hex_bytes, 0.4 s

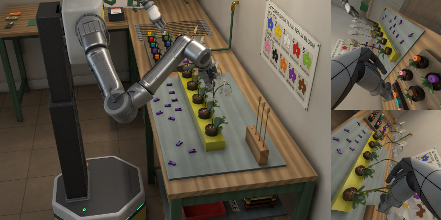R 173 858 1496, 34 94 -4, 10 0 99, 18, tips 16 26 122, 17 75 123, 7 47 80, -11 44 71. L -33 942 2302, 49 87 12, -24 0 97, 13, tips 16 -30 123, 18 -71 124, 7 -47 80, -11 -44 71. Base. Camera 1163, -1 54 84, 100 2 0

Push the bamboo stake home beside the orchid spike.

84A7F18BC8057E57FED2D800800800800800800800800800800800800800800800800800800E15800800800800800800800800800800800800800800800
